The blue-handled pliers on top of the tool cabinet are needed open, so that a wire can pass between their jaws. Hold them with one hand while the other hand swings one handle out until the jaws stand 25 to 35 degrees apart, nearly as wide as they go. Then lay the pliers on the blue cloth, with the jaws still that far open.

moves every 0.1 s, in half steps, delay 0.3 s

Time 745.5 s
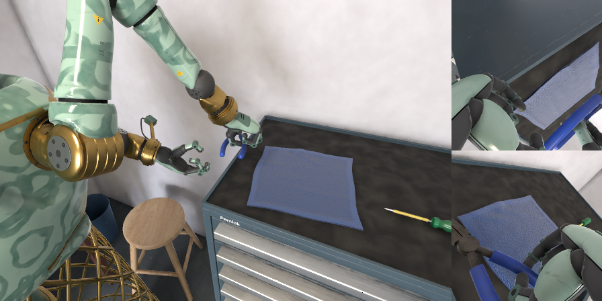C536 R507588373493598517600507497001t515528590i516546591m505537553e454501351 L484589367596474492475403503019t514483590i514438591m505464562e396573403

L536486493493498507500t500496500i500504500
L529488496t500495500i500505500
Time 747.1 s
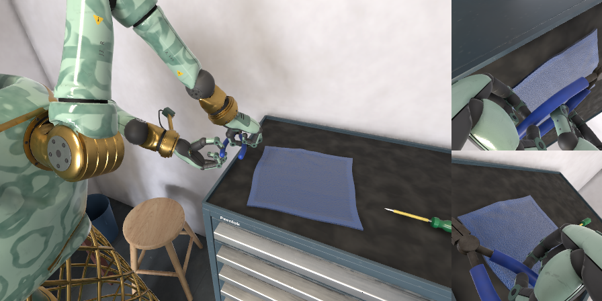C536 R507588373493598517600507497001t515528590i516546591m505537553e454501351 L496585366598479495480402507004t514475591i515453592m505464562e405567398

L488498504500512500500t501491497m500500497
L482498509498522499500
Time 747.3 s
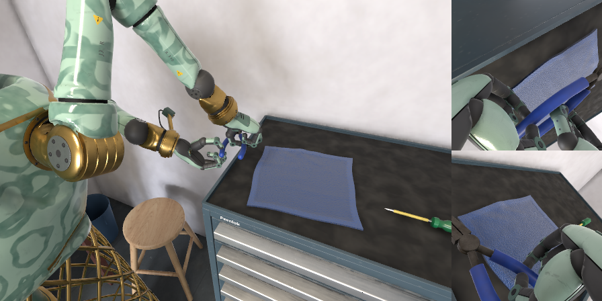C536 R507588373493598517600507497001t515528590i516546591m505537553e454501351 L496585366598479495480402507002t515473590i516453591m505464560e405567398

L474500513498530499500i499509495m501500497
L470500518499536497500
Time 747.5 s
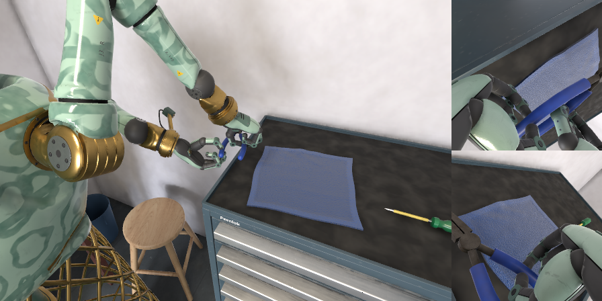C536 R507588373493598517600507497001t515528590i516546591m505538553e454501351 L496585366598479493480402508002t515473590i517454591m505464559e404566399

L472500519499538497500
L475498519498536499500t501491496m500499498
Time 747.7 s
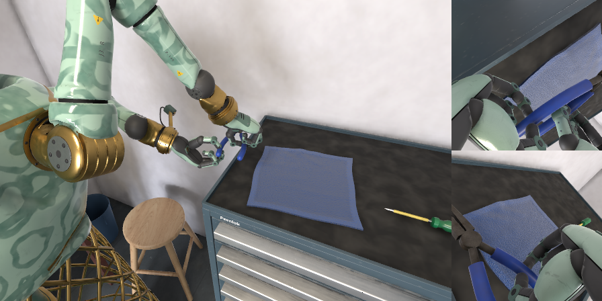C536 R507588373493598517600507497001t515528590i516546591m505537552e454501351 L494585367596479483481402511001t515473590i518454592m505464557e402565402

L477496518498532499500
L481496516498526499500
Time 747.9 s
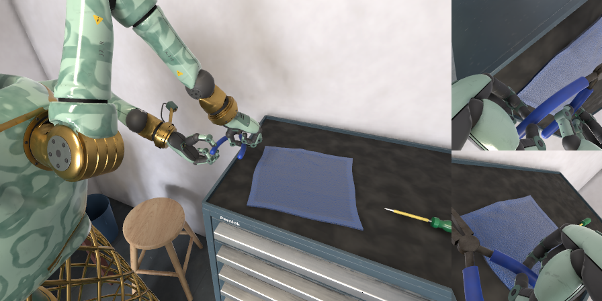C536 R507588373493598517600507497001t515528590i516546591m505537552e454501351 L491585368593478470481403514002t515473590i516454592m506464555e399561406

L486498510498520499500
L489500505498512499500
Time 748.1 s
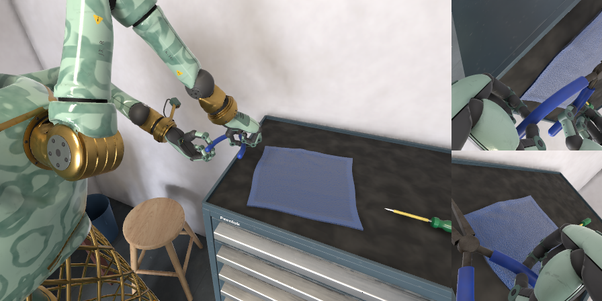C536 R507588373493598517600507497001t515528590i516546591m505537552e454501351 L488585371588477458483403517002t515473590i516454592m506463554e398553408

hold
hold
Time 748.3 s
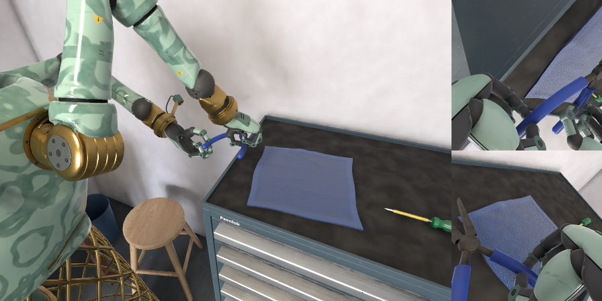C536 R507588373493598517600507497001t515528590i516546591m505537552e454501350 L487585372584477451484403519002t515473590i516454592m506463554e398547408

hold
hold
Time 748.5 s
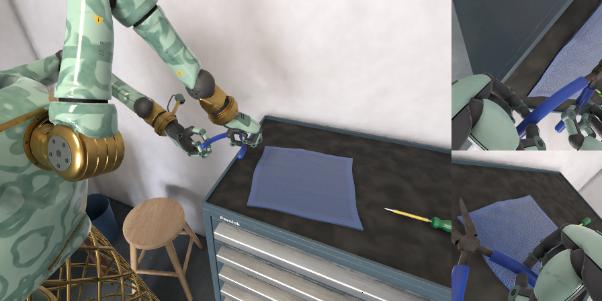C536 R507588373493598517600507497001t515528590i516546591m505537552e454501350 L486585373582476448485403520002t515473590i516454592m506463553e399545408

hold
hold
L495500497
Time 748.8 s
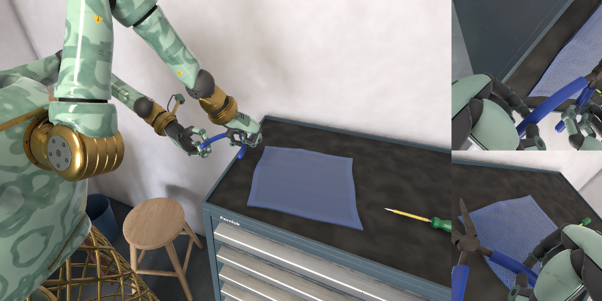C536 R507588373493598517600507497001t515528590i516546591m505537552e454501351 L486585373582476448485403520002t515473590i516454592m506463553e398545408

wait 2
Lt501493497i501507496m500500499
Lt500498499i500502499m500500499
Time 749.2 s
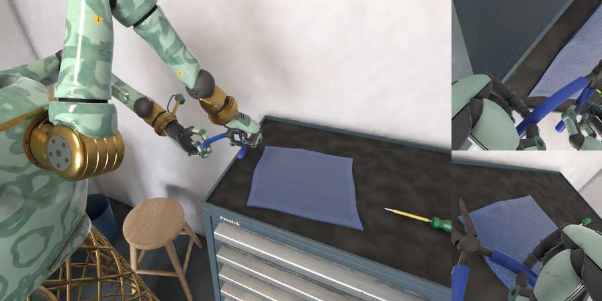C536 R507588373493598517600507497001t515528590i516546591m505537552e454501351 L486585372582476448485403520002t515473590i516454592m506463553e398545408

Lt500501500i500499500m500500501
Lt500502500i500498500m500500501
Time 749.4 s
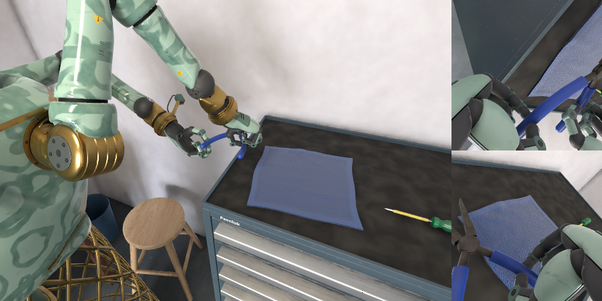C536 R507588373493598517600507497001t515528590i516546591m505537552e454501351 L486585372582476448485403520002t515473590i516454592m506463553e398545408

Lt500503500i500497499
Lt500505500i500496499
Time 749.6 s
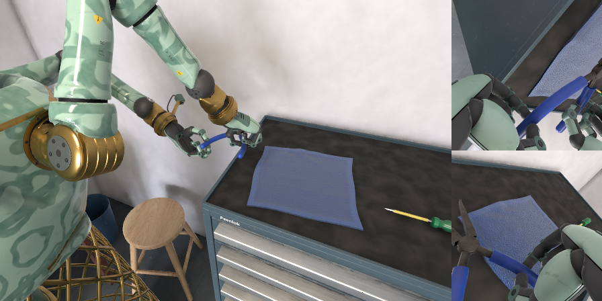C536 R507588373493598517600507497001t515528590i516546591m505537552e454501351 L486585372582476448485403520003t515474590i515453592m506463553e398545408

Lt499511501i498486499m500501504
Lt499507501i498488500m500501506
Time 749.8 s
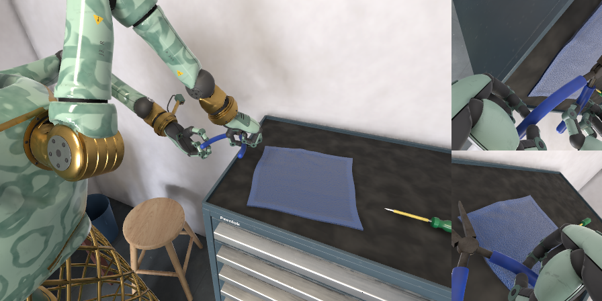C536 R507588373493598517600507497001t515528590i516546591m505537552e454501351 L486585372582476448485403520005t515475590i515451592m506463554e398545408

Lt499503500i499492500m500501506
Lm500500505
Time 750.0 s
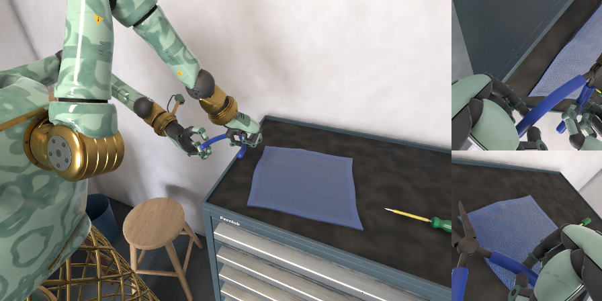C536 R507588373493598517600507497001t515528590i516546591m505537552e454501351 L486585372582476448485403520009t515478590i515449591m506463554e398545408

L493500500
L481502506
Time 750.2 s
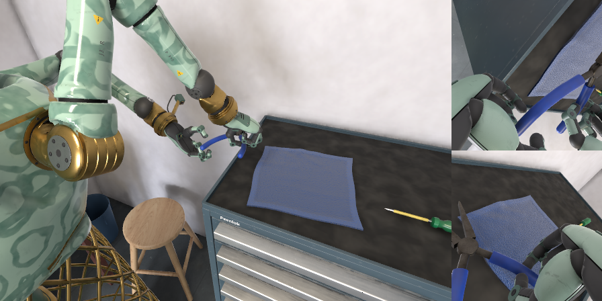C536 R507588373493598517600507497001t515528590i516546591m505537552e454501351 L486585372582476448485403520019t514483591i514440591m506464557e398545408

L468504514
L452502520
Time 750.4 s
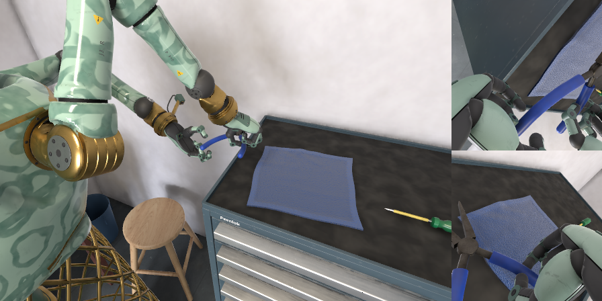C536 R507588373493598517600507497001t515528590i516546591m505537552e454501351 L486585372582476448485403520019t514483591i514438591m506464561e398545408

R498500496 L440500524
R510502492501500498500 L434494525
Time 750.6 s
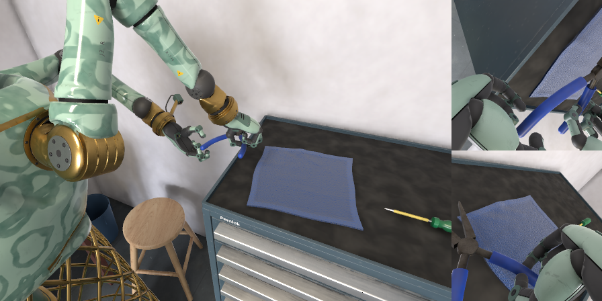C536 R507588373493598517600507497001t515528590i516546591m505537552e454501351 L484585374582476448485403520019t514483591i514438591m506464562e397545409

R526504487 L434488522
R545508480503500499500 L436486519
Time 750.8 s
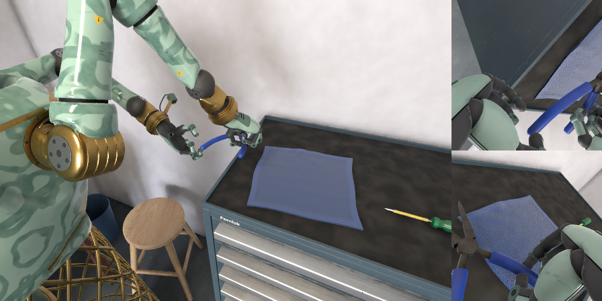C536 R507588373493598517600507497001t515528590i516546591m505537552e454501351 L480586376582476448485403520019t514483591i514438591m506464562e393545412

R558512477 L437484517
R564516474502500497500 L438480516
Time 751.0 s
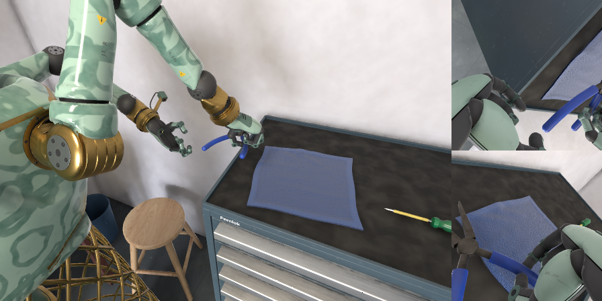C536 R509588372494598518600507497001t515528590i516546591m505537552e457501349 L471585379582476448484403520019t514483591i514438591m506464562e387544415

R566518475502500497500 L442480513
R564522474502500497500 L463488508
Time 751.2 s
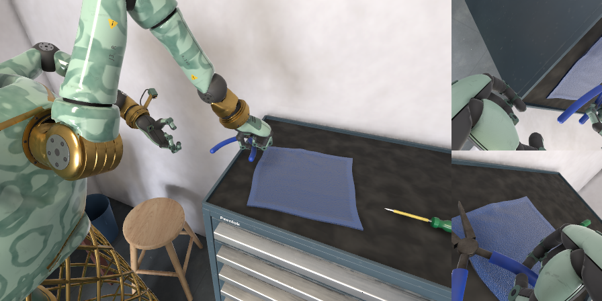C536 R514589370494598519600507497001t515528590i516546591m505537552e463501346 L464583382582476448485403520019t514483591i514438591m506464562e380542417

R563526476
R564530474502500497500 L496498499
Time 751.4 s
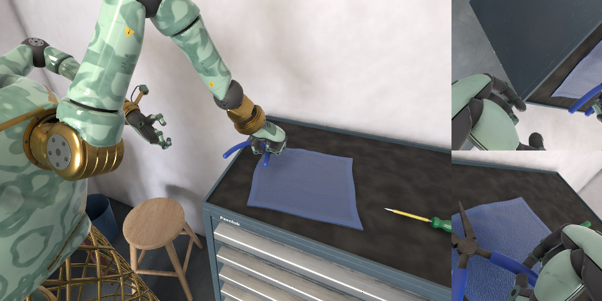C536 R522592368494598519600506497001t515528590i516546591m505537552e471503343 L458581383582476448485403520019t514483591i514438591m506464562e374540419

R563534476
R559538478
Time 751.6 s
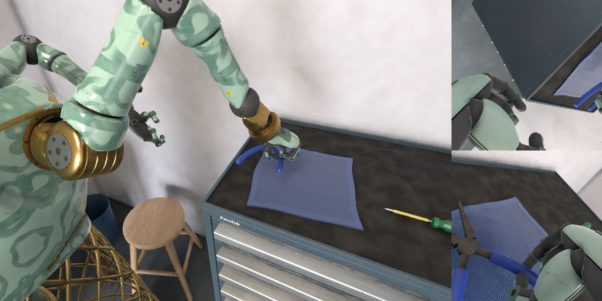C536 R529594365495598520600506497001t515528590i516546591m505537552e478506340 L455580384582476448485403520019t514483591i514438591m506464562e370538419

R551542479502500497500
R536538483
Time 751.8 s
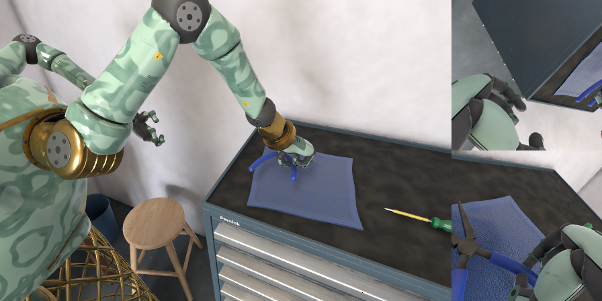C536 R537598363495598521600505497001t515528590i516546591m505537552e484510337 L455580384582476448485403520019t514483591i514438591m506464562e370537419

R522532489502500497500
R511524495
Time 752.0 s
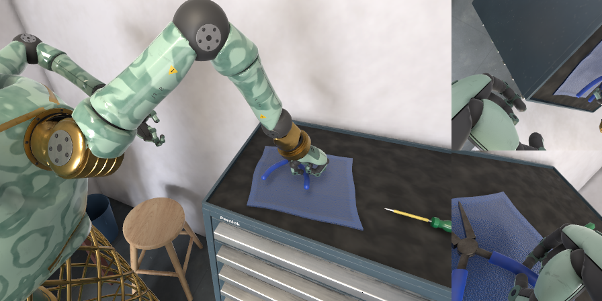C536 R544603360495598521600505498001t515528590i516546591m505537552e489515336 L456580384582476448485403520019t514483591i514438591m506464562e369537419

R505520496
R499514497
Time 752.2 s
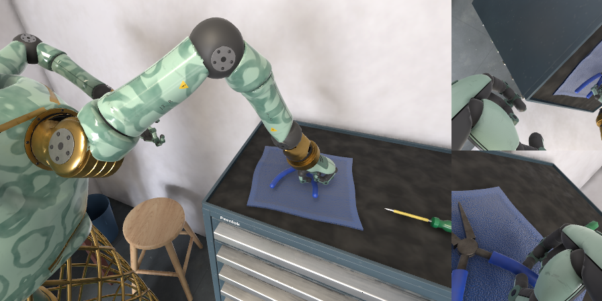C536 R548607359496598521600504498001t515528590i516546591m505537552e493520333 L456580384582476448485403520019t514483591i514438591m506464562e369537419

R497510498
hold
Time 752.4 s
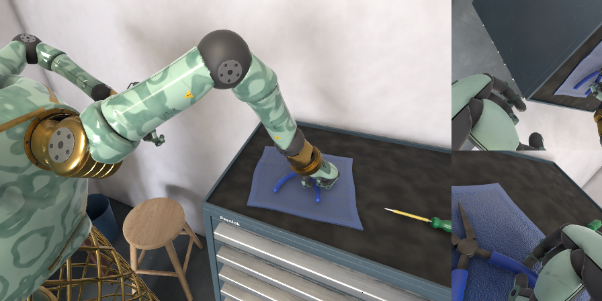C536 R549610359497598522600504498001t515528590i516546591m505537552e496523332 L455580384582476448485403520019t514483591i514438591m506464562e369537419

hold
hold
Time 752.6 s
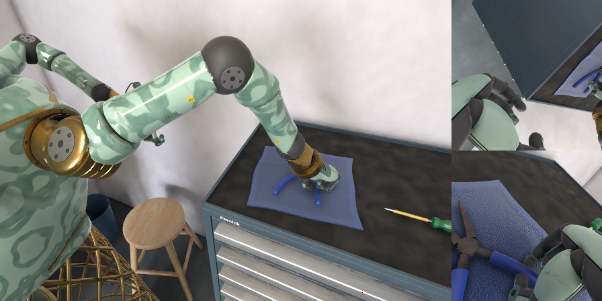C536 R550612359497598522600503498001t515528590i516546591m505537552e497525332 L455580384582476448485403520019t514483591i514438591m506464562e369537419

hold
hold
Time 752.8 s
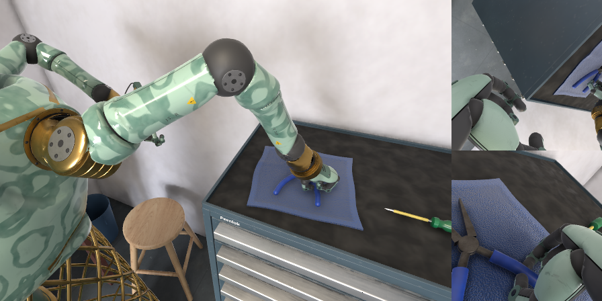C536 R550612359497598522600504498001t515528590i516546591m505537552e497526331 L455580384582476448485403520019t514483591i514438591m506464562e369537419

R494496498
L497502501
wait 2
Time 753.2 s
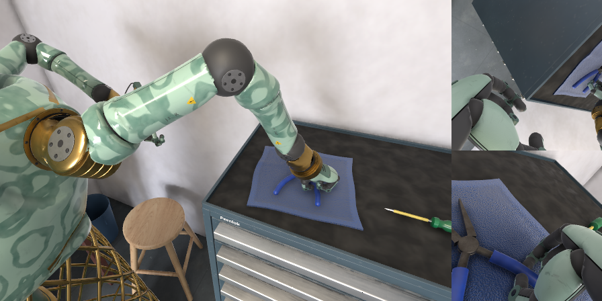C536 R549612359497597522600504498001t515528590i516546591m505537552e497526331 L455580384582476448485403520019t514483591i514438591m506464562e369537419

hold
Rt501511494i502489494
